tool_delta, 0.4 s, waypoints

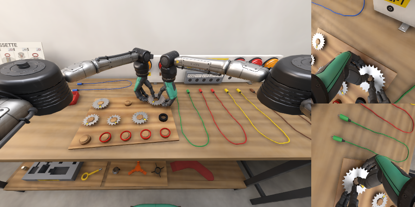R 33 359 439, -55 81 19, 76 58 -28, 22, tips 15 29 125, 21 65 125, 3 67 126, -12 66 122, -28 67 109. L -29 358 462, 55 81 -21, 76 -58 -28, 22, tips 15 -29 124, 21 -66 126, 4 -66 126, -12 -65 122, -28 -68 109. Base. Head 0 33. Camera 1277, 0 67 75, 100 0 0

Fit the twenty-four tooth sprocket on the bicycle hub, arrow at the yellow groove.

R499493491504500500499t500500500i500499500m501498499r500500500l500500500 L500506492496500500499t500500499i500501499m500502500r500500500l500501500 B500500500
